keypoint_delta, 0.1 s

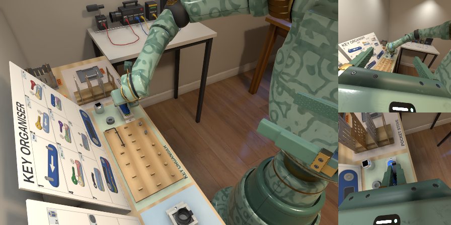R -156 523 619, -32 74 58, 88 0 48, 11. L 179 223 236, -67 7 74, 74 12 66, 110. Base. Camera 577, 1 69 73, 100 -1 0

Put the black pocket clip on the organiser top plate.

R499500497505501502497501498 L500500500 B500500500
